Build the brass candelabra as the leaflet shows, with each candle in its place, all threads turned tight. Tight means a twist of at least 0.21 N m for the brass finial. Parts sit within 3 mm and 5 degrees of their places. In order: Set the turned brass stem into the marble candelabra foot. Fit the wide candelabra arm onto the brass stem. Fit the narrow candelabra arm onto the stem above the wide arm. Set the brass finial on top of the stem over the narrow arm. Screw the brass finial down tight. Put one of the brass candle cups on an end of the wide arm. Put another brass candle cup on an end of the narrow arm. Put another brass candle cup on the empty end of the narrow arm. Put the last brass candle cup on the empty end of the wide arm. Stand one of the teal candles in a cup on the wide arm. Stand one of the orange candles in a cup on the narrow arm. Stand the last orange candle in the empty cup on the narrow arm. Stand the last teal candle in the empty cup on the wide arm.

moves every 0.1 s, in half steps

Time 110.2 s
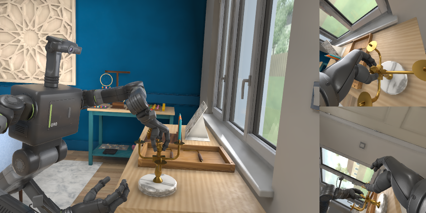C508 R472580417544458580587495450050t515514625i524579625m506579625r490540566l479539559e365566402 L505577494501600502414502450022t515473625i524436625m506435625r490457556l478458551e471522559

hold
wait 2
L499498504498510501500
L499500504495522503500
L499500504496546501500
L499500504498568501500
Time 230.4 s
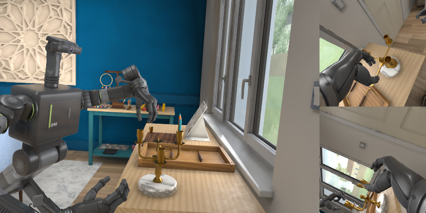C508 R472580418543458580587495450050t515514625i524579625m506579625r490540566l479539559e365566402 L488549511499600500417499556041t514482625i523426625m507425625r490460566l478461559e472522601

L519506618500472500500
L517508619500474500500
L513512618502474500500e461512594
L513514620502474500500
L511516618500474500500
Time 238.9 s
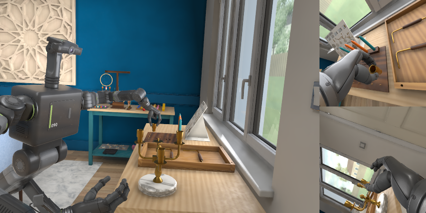C508 R472580418543458580587495450050t515514625i524579625m506579625r490540566l479539559e364566402 L496581629501600500405501467023t515472624i523434625m506434625r490458556l478458551e406543664

L506474386500528500500
L509474385500528500500
L508474387500528500500
L507472384500528500500
L506472386500528500500
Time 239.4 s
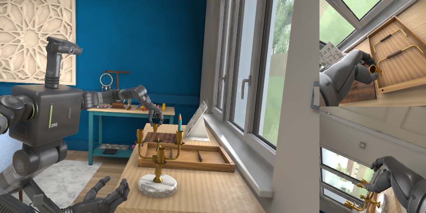C508 R472580418543458580587495450050t515514625i524579625m506579625r490540566l479539559e364566402 L498575601501600501400501491023t515472624i523434625m506434625r490458556l478458551e424540659

L506472386498526501500
L506472386498526501500e585478454
L506472386498526500500e580474447
L506472388500524498500
L506474388500522500500
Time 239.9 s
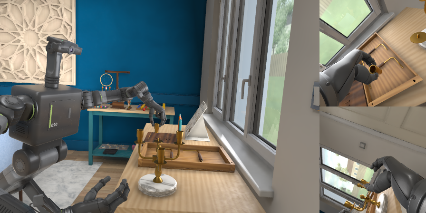C508 R472580418544458580587495450050t515514625i524579625m506579625r490540566l479539559e365566402 L501569572500600500401500514023t515472624i523434625m506434625r490458556l478458551e445535648

L506472386498522500500
L506472386498522500500t499486496r500499500
L505474390498520500500
L504476396500516500500e554472420
L503480408500514500500
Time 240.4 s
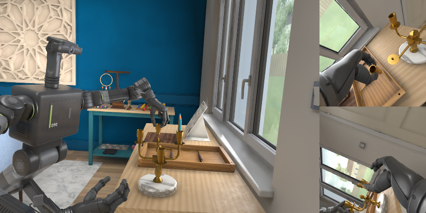C508 R472580418544458580587495450050t515514625i524579625m506579625r490540566l479539559e364566402 L503563545499600500405500531023t514472624i523435625m506434625r490457556l478458551e462530628

L504482421499512498500
L502492439498508500500
L502494455498506500500
L501498471500504500500
L500502482
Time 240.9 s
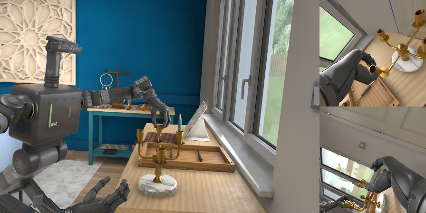C508 R472580417544458580587495450050t515514625i524579625m506579625r490540566l479539559e365566402 L504561529500600500407500537023t514472624i523435625m506434625r490457556l478458551e468527616

L500502490
hold
hold
L497498503
hold
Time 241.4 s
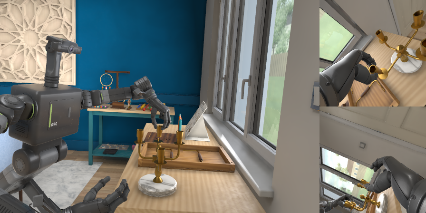C508 R472580417543458580587495450050t515514625i524579625m506579625r490540566l479539559e365566402 L504561528500600500407500538023t514472624i523435625m506434625r490457556l478458551e469527615

hold
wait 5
L496500501500500498500
L493504503
L491508502500502498500t501486497
L493510503
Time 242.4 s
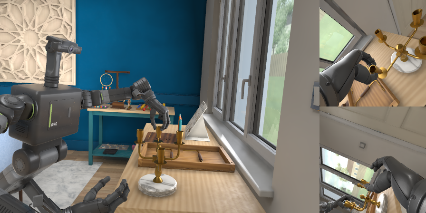C508 R472580417543458580587495450050t515514625i524579625m506579625r490540566l479539559e365566402 L503563528501600500408501538023t514472624i523435625m506434625r490457556l478458551e469527615

L495510503500500498500
L497510503
L500510502
L500510502
L500510502
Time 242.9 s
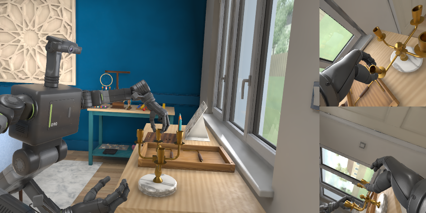C508 R472580417543458580587495450050t515514625i524579625m506579625r490540566l479539559e365566402 L503566528502600501407501538023t514472624i523435625m506434625r490457556l478458551e469529616

L498510501
L498510501
L500508502
L500504502
hold
hold
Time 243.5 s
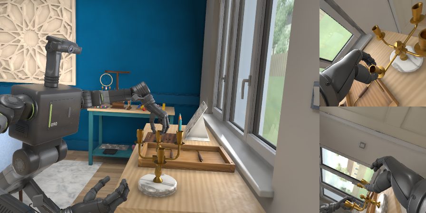C508 R472580417543458580587495450050t515514625i524579625m506579625r490540566l479539559e365566402 L503568528502600500407502538023t514472624i523435625m506434625r490457556l478458551e469530616

Lt501490497i499504499m500506498
L498500501t500497500i500501500m500502500
L498498501t500501500i500499500m500499500
L500492502t500501500i500499500m500499500
L500478502t500502500i500498500m500498500
L499462504t500502500i500497500m500497500e498480500
L500456510t500507500i500493500m500494500r500501502l500501501e495476503
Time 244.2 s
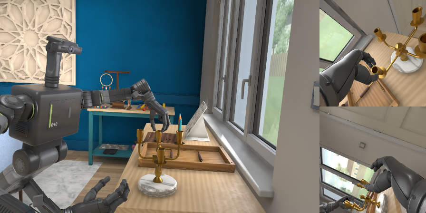C508 R472580418543458580587495450050t515514625i524579625m506579625r490540566l479539559e365566402 L503563528502600500408501538029t514475625i523431625m506431626r490457556l478458551e469528616

L503464521500498500500i500493501m500494500l500502504
L514474546500494500500i500496501r500502506l501503504
L522484573500490500500t501498500i500502500m500502500r500502508l501502507
L531492596500486502500t501492499i500502499m500503499
L534494609500484502500t501496500i500503500m500502500r500500504
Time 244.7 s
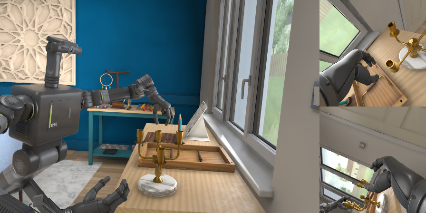C508 R472580418543458580587495450050t515514625i524579625m506579625r490540566l479539559e364566402 L508558544501600501405501531033t515476624i523428625m506428625r490460565l479461559e464527624

L538496616500482500500t500496499i500502500m500502499
L538496616500480500500t500493498i500505499m500504499r500499498l500499499e453508567
L537498614500480500500t500501500i500501500m500501500r500500501l500500501
L537496614500478500500r500500501
L537496614500478500500t500505501
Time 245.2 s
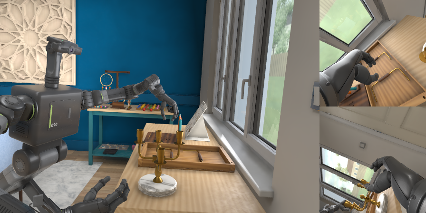C508 R472580418543458580587495450050t515514625i524579625m506579625r490540566l479539559e364566402 L517558572501600500401501514030t515475624i523430625m506430625r490460566l478461560e453531640

L537496614500476500500
L539496614500476498500
L537494614500476498500
L537496614500474500500
L535496613500472500500
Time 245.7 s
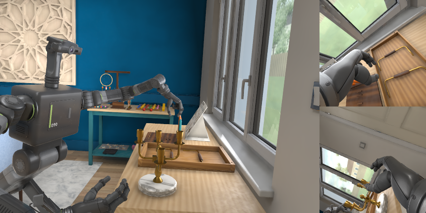C508 R472580418543458580587495450050t515514625i524579625m506579625r490540566l479539559e364566402 L527558601501600500400500493032t515476624i523430625m506430625r490460566l478461560e445534647

L537498614500472500500
L535500613500472500500
L535504613502470500500e492496508
L533508611502470499500
L532510608500472498500
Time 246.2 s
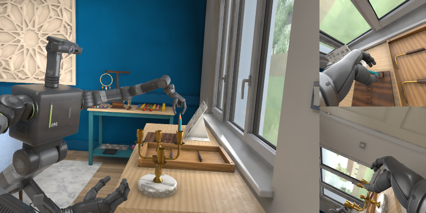C508 R472580418544458580587495450050t515514625i524579625m506579625r490540566l479539559e365566402 L535559626500600500404500471032t515476624i523430625m506430625r490460566l478461560e442534649

L527518601500474500500
L523522586500476500500
L518524570502480499500
L511522550502486499500
L505518532500492498500
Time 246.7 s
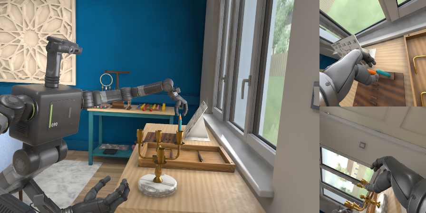C508 R472580418544459580587495450050t515514625i524579625m506579625r490540566l479539559e365566402 L541565647500600500412500453032t515476624i523430625m506430625r490460566l478461560e443535649

L502514517500496500500
L500512510
L500506502
hold
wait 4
L496496501
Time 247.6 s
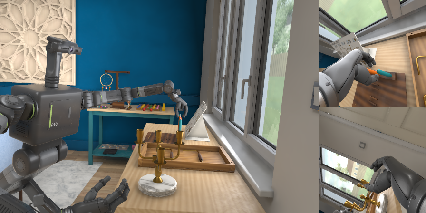C508 R472580418544458580587495450050t515514625i524579625m506579625r490540566l479539559e365566402 L541567649500600500412500452032t515476624i523430625m506430625r490460566l478461560e443536649

hold
hold
hold
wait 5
L499516498
L499536498t500497500i500503500m500502500
